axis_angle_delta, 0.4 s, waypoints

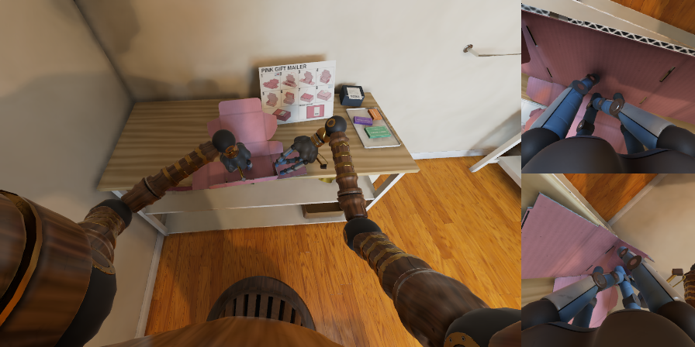R 690 -17 851, -21 64 -74, -23 71 67, 0, tips 0 27 160, 32 5 190, -1 33 189, -33 4 190. L 678 182 830, 35 -8 -93, -90 26 -36, 0, tips 0 -27 161, 31 -5 189, -1 -35 190, -33 -4 190. Base. Head 8 55. Camera 106 10 1607, 57 8 -82, 14 -99 0

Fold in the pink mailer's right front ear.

right position: 0.7 5.1 0.4; rotation: 0.42 -0.51 -0.75 0.3; thumb: 0.0 0.1 -0.2; index: -0.1 0.0 0.0; middle: -0.1 0.2 0.1; ring: 0.1 0.0 -0.1
left position: -0.1 -0.1 -1.1; rotation: -0.48 0.87 -0.08 1.4; thumb: 0.0 -0.3 -0.3; index: -0.4 0.5 0.0; middle: 0.0 0.2 -0.1; ring: 0.4 1.2 -0.1
base: 0.0 0.0 0.0
head: 0.2 0.0
